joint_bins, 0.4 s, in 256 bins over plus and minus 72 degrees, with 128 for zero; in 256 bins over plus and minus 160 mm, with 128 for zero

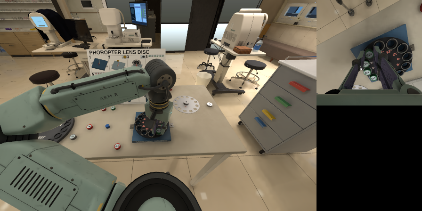R joints -74 108 59 138 -125 -95 -47, 492 -12 56, 0 0 -100, 41 91 0, 22. Torso joints 551. Base. Camera 238 -2 435, 72 -2 -69, -3 -100 0

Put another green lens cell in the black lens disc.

128 128 128 128 128 128 128 74 128 128 128 128
